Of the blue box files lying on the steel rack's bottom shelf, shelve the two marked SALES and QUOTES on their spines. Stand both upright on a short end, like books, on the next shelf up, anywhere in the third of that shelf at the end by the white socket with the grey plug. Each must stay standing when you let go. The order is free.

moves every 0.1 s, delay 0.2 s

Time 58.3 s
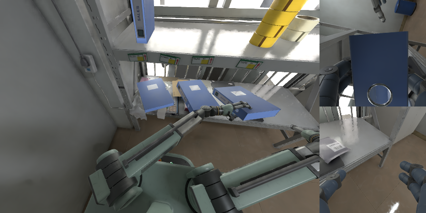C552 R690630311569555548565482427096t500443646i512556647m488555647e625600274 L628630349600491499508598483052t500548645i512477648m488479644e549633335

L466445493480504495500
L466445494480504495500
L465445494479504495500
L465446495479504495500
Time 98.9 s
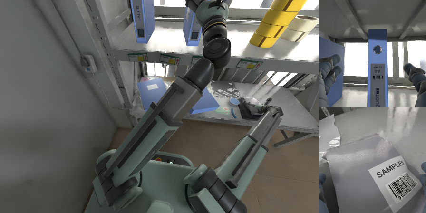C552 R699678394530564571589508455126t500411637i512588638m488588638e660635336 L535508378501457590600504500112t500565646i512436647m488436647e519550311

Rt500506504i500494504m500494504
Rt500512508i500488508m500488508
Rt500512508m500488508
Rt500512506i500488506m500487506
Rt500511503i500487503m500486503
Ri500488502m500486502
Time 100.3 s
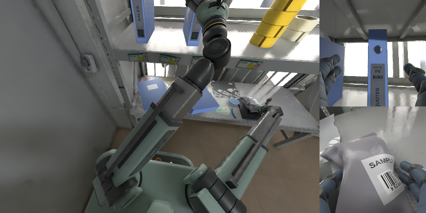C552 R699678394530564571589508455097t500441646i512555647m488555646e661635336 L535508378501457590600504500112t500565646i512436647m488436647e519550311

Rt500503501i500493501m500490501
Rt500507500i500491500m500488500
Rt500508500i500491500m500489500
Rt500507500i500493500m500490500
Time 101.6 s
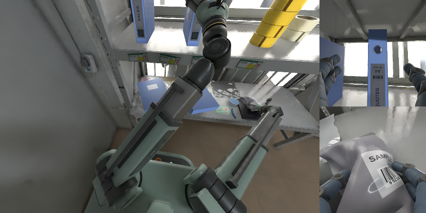C552 R699678394530564571589508455073t500452646i512540646m488543647e661635336 L535508378501457590600504500112t500565646i512436647m488436647e519550311

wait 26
R498494500499499500500
R497489500
R496484500499499499500
R494484499
R491486498500499498500m500497500
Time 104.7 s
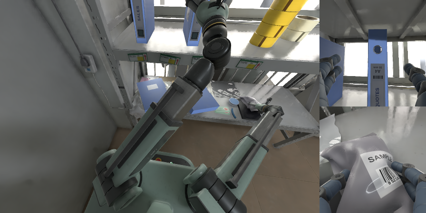C552 R699677394529564571589508456072t500452646i512540646m488542647e660634336 L535508378501457590600504500112t500565646i512436647m488436647e519550311

R489488497500498498500i500499500m500498500
R487490497499498498500t500501500
R486493497499498498500t500499500i500507500m500509500
R485496497t500495500i500512500m500514500
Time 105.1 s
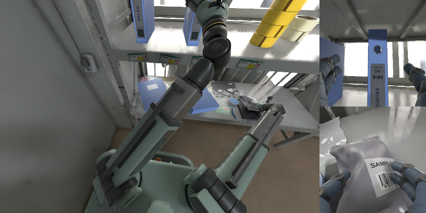C552 R696672393530564571590506457071t500452645i512540646m488539647e658630335 L535508378501457590600504500112t500565646i512436647m488436647e519550311

R488499497499499498500
R492500498
hold
R499499500m500501500
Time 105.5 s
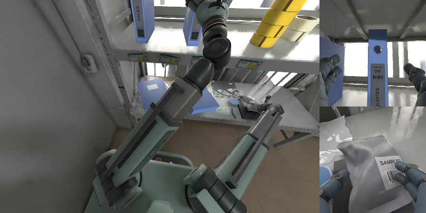C552 R691671392530564571591504459084t500448646i512549647m488549647e653628334 L535508378501457590600504500112t500565646i512436647m488436647e519550311

hold
R500497500t500493500i500507500m500507500
R500494501499502500500t500490500i500510500m500510500
R502490503498505500500
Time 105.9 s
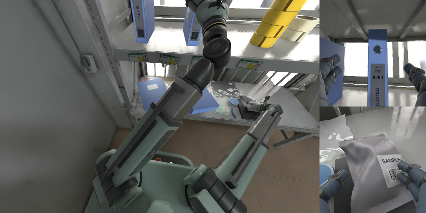C552 R690671392530564571591503459088t500447646i512552647m488552647e652629334 L535508378501457590600504500112t500565646i512436647m488436647e519550311

R503489506497506500500
R505490507497506500500
R507493509497506501500i500501500
R508496510497507501500
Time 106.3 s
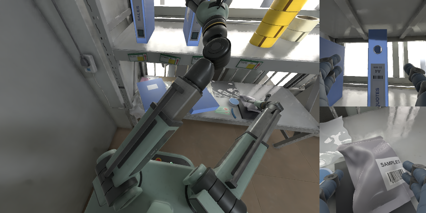C552 R691668393533566567589502454106t500438646i512561647m488561647e651626336 L535508378501457590600504500112t500565646i512436647m488436647e519550311

R508500511497507500500
R508504510497506500500
R507510509
R506514507
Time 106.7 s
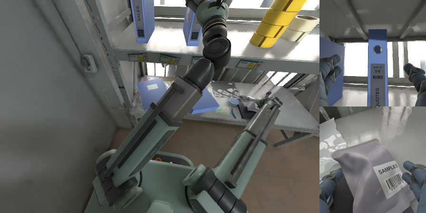C552 R694667396538569562585501447107t500437645i512562647m488562647e652623341 L535508378501457590600504500112t500565646i512436647m488436647e519550311

R504516505
R502513502
R500508501
hold
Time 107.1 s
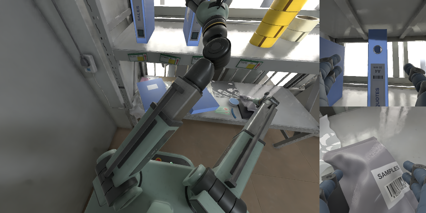C552 R696672399539570560584500445107t500437645i512562647m488562647e653627345 L535508378501457590600504500112t500565646i512436647m488436647e519550311

hold
R500499500
hold
Rt500506500i500495500m500496500
hold
Rt500505500i500495500m500496500
Ri500495500m500495500
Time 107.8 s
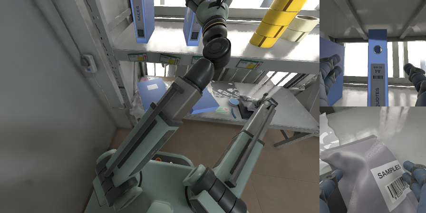C552 R696674399539569560584500446106t500438646i512561647m488561647e654629345 L535508378501457590600504500112t500565646i512436647m488436647e519550311

Rt500501500i500495500
Rt500501500i500495500m500495500
Rt500503500i500495500m500495500
Rt500503500i500495500m500495500
Rt500504500i500495500m500495500
Rt500504500i500495500m500495500
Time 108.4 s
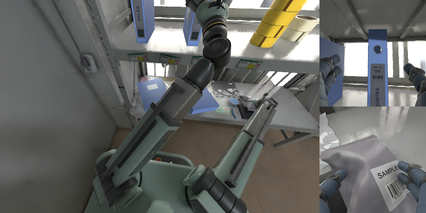C552 R696674399539569560584500446090t500444646i512551646m488552647e654629345 L535508378501457590600504500112t500565646i512436647m488436647e519550311

Ri500495500m500495500
Rt500503500i500495500m500495500
Rt500504500i500495500m500495500
Rt500504500i500495500m500495500
Rt500504500i500495500m500495500
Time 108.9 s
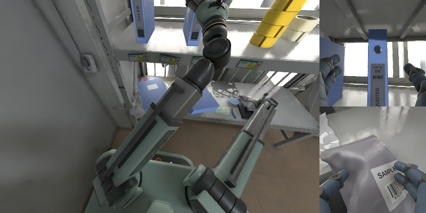C552 R696674399539569560584500446080t500449645i512545646m488546647e654629345 L535508378501457590600504500112t500565646i512436647m488436647e519550311

Rt500504500i500495500m500495500
Rt500504500i500495500m500495500
Rt500504500i500495500m500495500
Rt500505500i500495500m500495500
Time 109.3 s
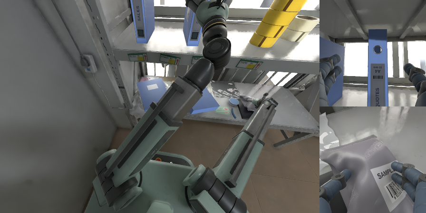C552 R696674399539569560584500446070t500453645i512540646m488541647e654629345 L535508378501457590600504500112t500565646i512436647m488436647e519550311

Rt500505500i500495500m500495500
Rt500505500i500495500m500495500
Rt500505500i500495500m500495500
Rt500505500i500495500m500495500
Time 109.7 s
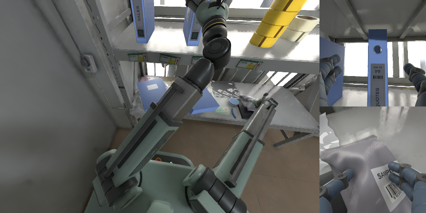C552 R696674399539569560584500446059t500458645i512534647m488536647e654629345 L535508378501457590600504500112t500565646i512436647m488436647e519550311

Rt500505500i500495500m500495500
Rt500505500i500495500m500495500
Rt500505500i500495500m500495500
Rt500505500i500495500m500495500
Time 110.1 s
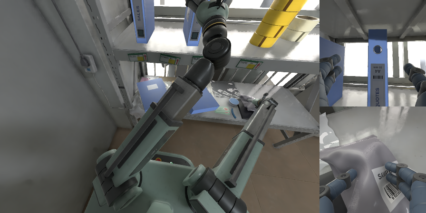C552 R696674399539569560584500446049t500464646i512529647m488531647e654629345 L535508378501457590600504500112t500565646i512436647m488436647e519550311

Rt500505500i500495500m500494500
Rt500505500i500495500m500494500
Rt500505500i500495500m500494500
Rt500505500i500495500m500494500
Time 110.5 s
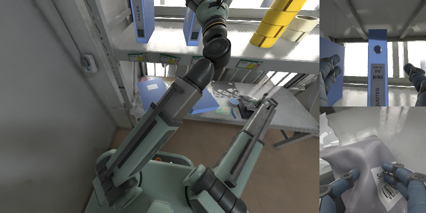C552 R696674399539569560584500446038t500469646i512523647m488526647e654629345 L535508378501457590600504500112t500565646i512436647m488436647e519550311

Rt500505500i500495500m500494499
Rt500505500i500495500m500493499
Rt500505500i500495500m500493499
Rt500506500i500495500
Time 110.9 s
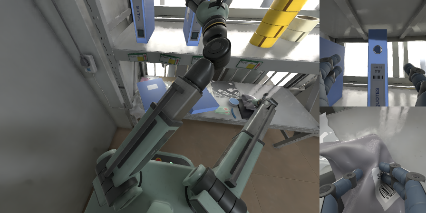C552 R696674399539569560584500446028t500474646i512518647m488521647e654629345 L535508378501457590600504500112t500565646i512436647m488436647e519550311

Rt500506500i500495500m500495500
Rt500506500i500495500m500495500
Rt500506500i500494500m500495500
Rt500506500i500494500m500494500
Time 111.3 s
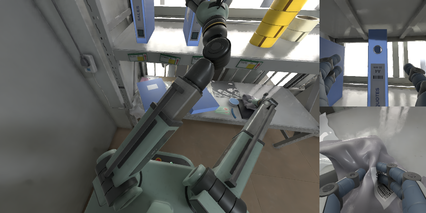C552 R696674399539569560584500446017t500480646i512513647m488515647e654629345 L535508378501457590600504500112t500565646i512436647m488436647e519550311

Rt500506499i500494499m500494499
Rt500507499i500493499m500494499
Rt500506499i500493499m500494499
Rt500506500m500494500
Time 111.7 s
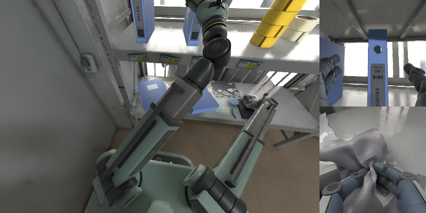C552 R696674399539569560584500446006t500486646i512508647m488511647e654629345 L535508378501457590600504500112t500565646i512436647m488436647e519550311

Rt500506500i500495500m500494500
Rt500502499i500495499m500494499
Rt500505498i500495498m500496498
Rt500509496i500492496m500494497
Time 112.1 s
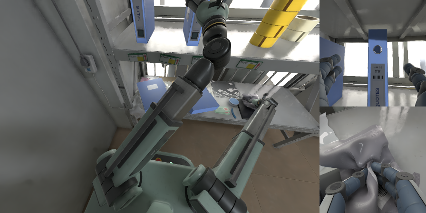C552 R696674399539569560584500446000t500489647i512505648m488507648e654629345 L535508378501457590600504500112t500565646i512436647m488436647e519550311

Rt500511496i500492496m500494497
hold
hold
hold
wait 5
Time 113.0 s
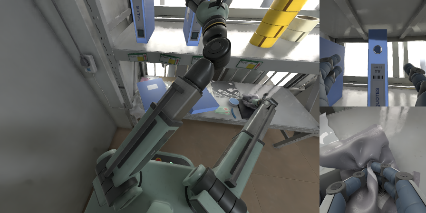C552 R696674399539569560584500446000t500490647i512505648m488506647e654629345 L535508378501457590600504500112t500565646i512436647m488436647e519550311

hold
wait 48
R498494499
R497490498
R495487495
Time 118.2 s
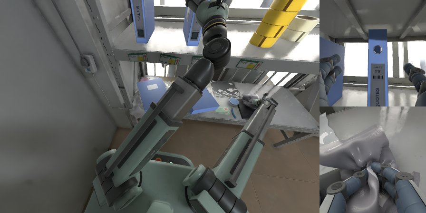C552 R696674399539569560584500446000t500490646i512505648m488506647e654629345 L535508378501457590600504500112t500565646i512436647m488436647e519550311

R493487493
R491489491
R489491491
R488494490
